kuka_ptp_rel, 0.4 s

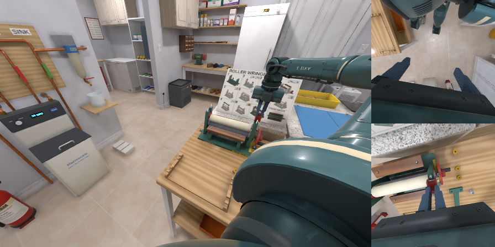R joints 25 114 -38 80 -67 83 44, 281 -657 216, 0 -1 -100, -93 -37 1, 9. L joints 153 38 -101 113 -34 98 -106, 260 124 418, 0 0 -100, 0 100 0, 110. Torso joints 385. Base. Head -39 34. Camera 98 -55 511, 64 -51 -57, -62 -78 0

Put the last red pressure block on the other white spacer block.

R: PTP_REL {A1 -0.21, A2 -0.69, A3 -0.76, A4 -0.03, A5 -0.20, A6 -0.66, A7 -0.48}
R: GRIP(0.5)
